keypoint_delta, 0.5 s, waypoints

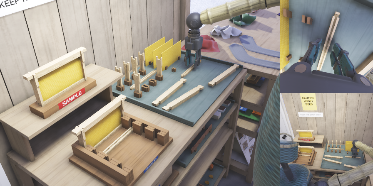R 251 707 1364, 1 100 0, 81 -1 -59, 38. Base. Camera 1614, -3 55 84, 100 5 0

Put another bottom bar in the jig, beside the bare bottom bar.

R501516500497499500497500499 B500500500
